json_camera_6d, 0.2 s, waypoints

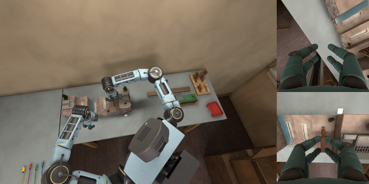R -196 48 1066, -2 45 89, 98 -15 10, 8, tips 19 -11 131, 19 13 131, -19 12 130, -19 -12 131. L -310 204 948, -1 45 89, 34 -84 43, 24, tips 19 20 131, 19 -20 131, -19 -20 131, -19 20 131. Base. Camera 1986, 0 -45 -89
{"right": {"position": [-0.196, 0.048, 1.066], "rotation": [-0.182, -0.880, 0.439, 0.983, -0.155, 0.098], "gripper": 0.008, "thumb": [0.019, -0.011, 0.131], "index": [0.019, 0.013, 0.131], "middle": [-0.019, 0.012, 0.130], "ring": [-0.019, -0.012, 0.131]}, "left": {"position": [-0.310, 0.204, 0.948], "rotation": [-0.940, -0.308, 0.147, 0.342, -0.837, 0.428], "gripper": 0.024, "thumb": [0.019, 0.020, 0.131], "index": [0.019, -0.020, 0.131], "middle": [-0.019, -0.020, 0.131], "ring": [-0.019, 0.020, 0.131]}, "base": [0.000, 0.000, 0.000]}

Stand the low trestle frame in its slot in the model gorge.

{"right": {"position": [-0.196, 0.049, 1.069], "rotation": [-0.182, -0.879, 0.440, 0.983, -0.155, 0.097], "gripper": 0.015, "thumb": [0.019, -0.016, 0.131], "index": [0.019, 0.017, 0.131], "middle": [-0.019, 0.016, 0.130], "ring": [-0.019, -0.016, 0.131]}, "left": {"position": [-0.310, 0.204, 0.949], "rotation": [-0.940, -0.309, 0.147, 0.342, -0.836, 0.429], "gripper": 0.024, "thumb": [0.019, 0.020, 0.131], "index": [0.019, -0.020, 0.131], "middle": [-0.019, -0.021, 0.131], "ring": [-0.019, 0.020, 0.131]}, "base": [0.000, 0.000, 0.000]}
